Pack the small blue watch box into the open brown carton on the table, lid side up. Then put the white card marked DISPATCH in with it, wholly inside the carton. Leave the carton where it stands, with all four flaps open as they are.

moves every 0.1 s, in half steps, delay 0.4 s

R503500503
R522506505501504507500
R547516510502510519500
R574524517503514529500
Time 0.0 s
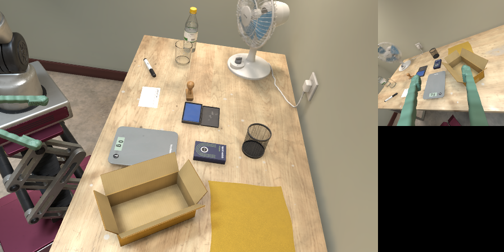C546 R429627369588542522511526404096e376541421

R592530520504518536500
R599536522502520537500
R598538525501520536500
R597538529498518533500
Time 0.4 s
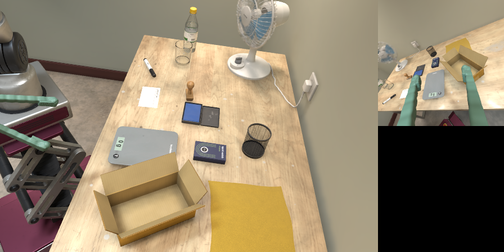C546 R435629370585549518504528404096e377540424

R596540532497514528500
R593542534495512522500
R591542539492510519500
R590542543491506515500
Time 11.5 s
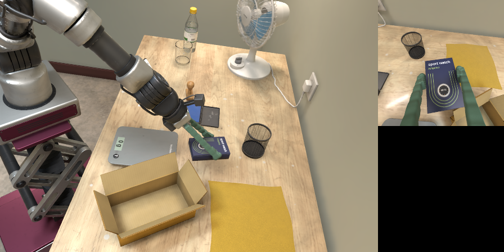C546 R531669391568573499518482403071e418563398

R413488442504486499500
R411492446504488499500
R418504451506488498500
R432518458506490498500
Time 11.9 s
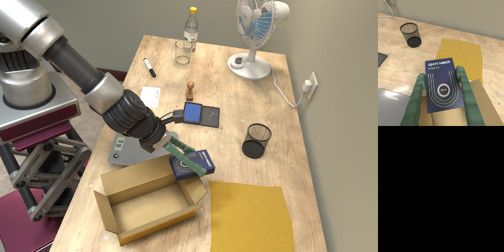C546 R516666374567574510533483407071e405564389

R461530475503494497500e494526474
R489534493e515524480
R501522502e526512494
Re528500506
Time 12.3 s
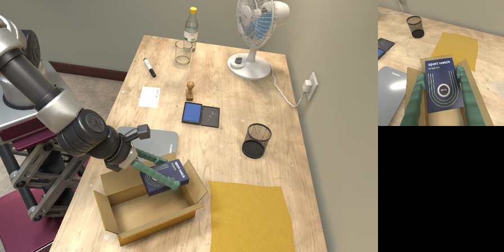C546 R499665363567572519541485410071e391566382

hold
hold
hold
hold
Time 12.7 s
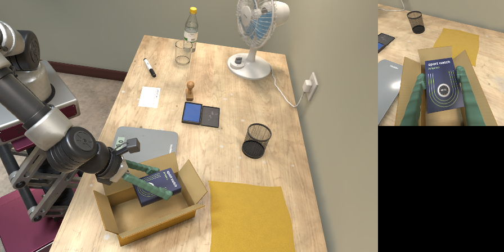C546 R496671361567571521542486411071e387571376

R503520500
R514546507
R520564512
R520568512
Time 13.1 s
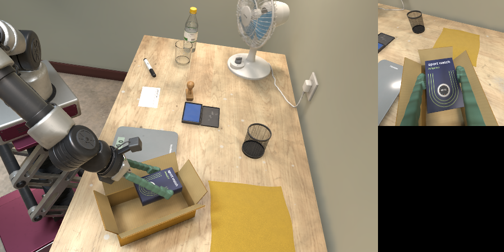C546 R496671362567571520542486411071e387571376

R516570510
R512570505
R506562501
R501550502
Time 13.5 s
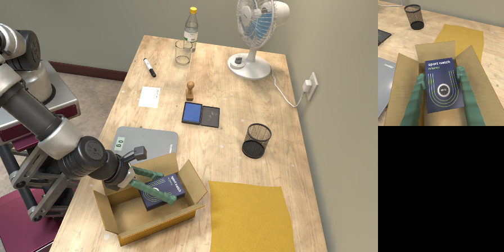C546 R500681364567571521543486411071e390577372

R500536500
R500526500501502502510
R499514498501502502507
R497504500500500500500
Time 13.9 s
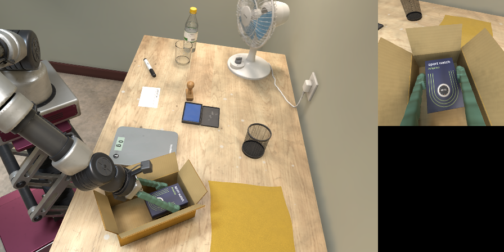C546 R502696365567571521542486411071e393588365

hold
hold
hold
hold
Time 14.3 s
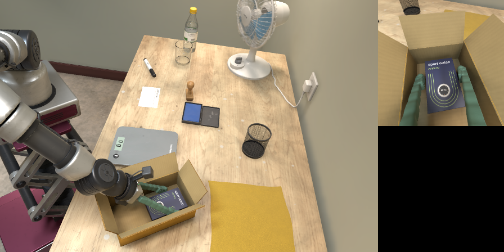C546 R503701365567571520542486410078e394593363

hold
hold
hold
R496470498
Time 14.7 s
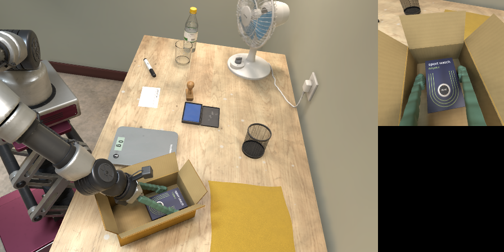C546 R503701366567571520542486410078e394593363

R492436496500500500497e513448531
R488410495
R482400494500500500494
R481394495500502500500
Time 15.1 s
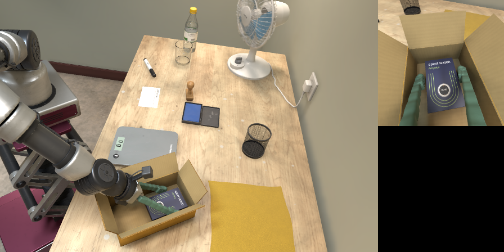C546 R502701366567571520542486410078e394593363

R479402507498506501494
R478432536495520507500
R479468566492536512497
R479492585490544513500
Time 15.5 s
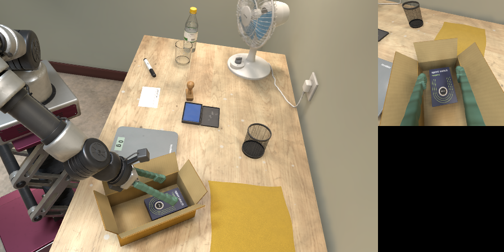C546 R500681365567571519541486410070e391579370

R477506589489544515497
R477514592489544515500
R477512592489542515496e592458618
R477514594488538517500e594470614
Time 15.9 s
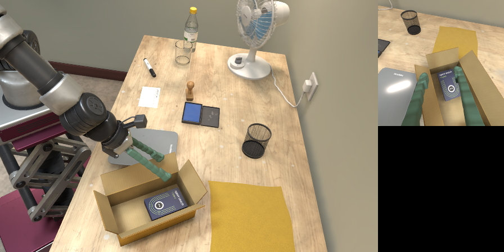C546 R496668372566575507528484405061e388561387

R478514599488534520495e592488595
R479518603488530520500
R482518603488526520496
R486518605489522522500
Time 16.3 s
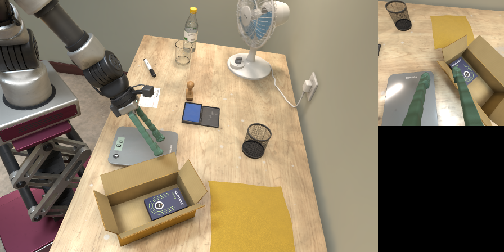C546 R492670395553581476495475403054e397549407

R486516605491520523496
R486514605491520523500e615554535
R486514602489520522496e618564540
R486516600489520522500e617572551
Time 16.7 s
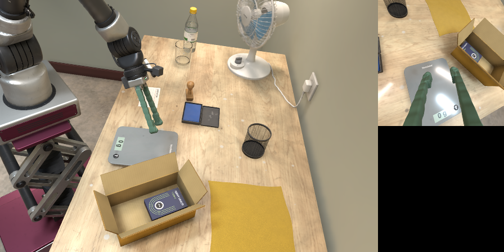C546 R488674417534584458479464409045e410547424

R486516602489520522496e616578565
R486512602489520522500e608582574
R484512604489520522496e602588582
R485514601488520520500e592596590
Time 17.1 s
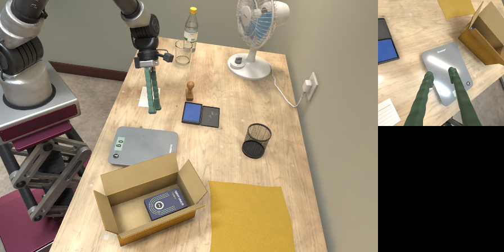C546 R485677440513584448473452416037e428554433

R487516597488520520495e582600593
R485524592490518519500e573606595
R484538581491516518500
R485558548495512512500
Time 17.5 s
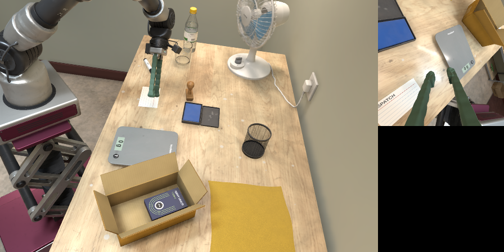C546 R482680463491580440469441426029e446567446

R488570520498508507500
R492562499
R494544492
R494522492
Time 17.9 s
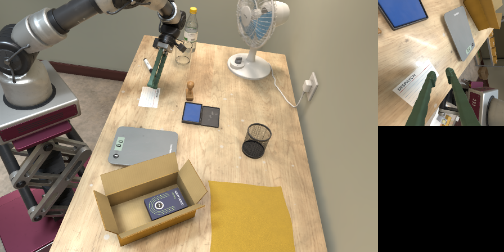C546 R480687482472572436469430435024e458583462

hold
hold
R499498498500500500500
hold
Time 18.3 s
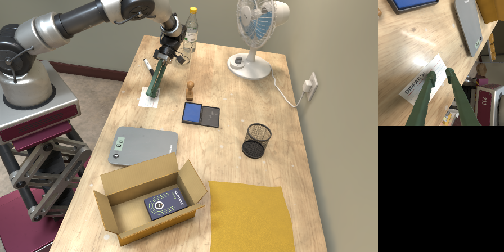C546 R478699483469571436469429436024e463593467

hold
hold
R497500497
R499502496
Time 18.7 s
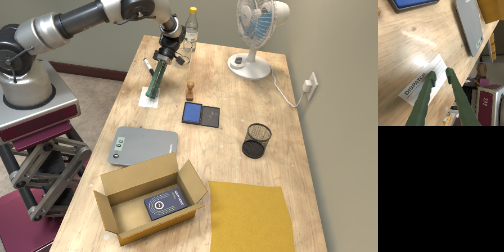C546 R478699482469571436469429436024e464594467

R499504496
R496498498
R497498497
hold
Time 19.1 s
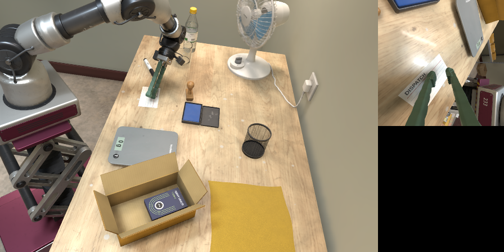C546 R478700482469571436469429436024e464594467

hold
hold
hold
R497500497
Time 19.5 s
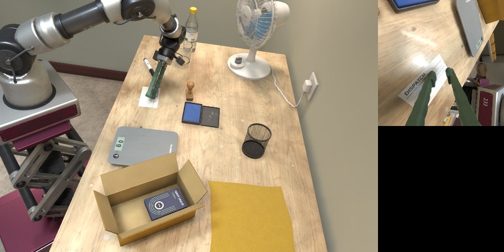C546 R478700482469571436469429436024e464594467

R496502498500498500500
R484502500500486500500
R470502504500472500500
R460502507500464500500
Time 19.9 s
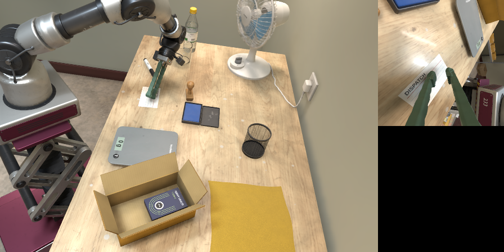C546 R478700482469571436469429436024e464594467

R460502507500464500500
R461504506500464500500
R460504507500464500500
R458502509500464500500e497510537
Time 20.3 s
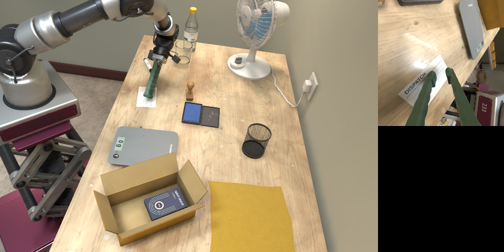C546 R475700483479571433478429433023e462592468

R458502509498462501500e498512535
R460504507498462501500
R459504510500464500500
R456504510500462500500
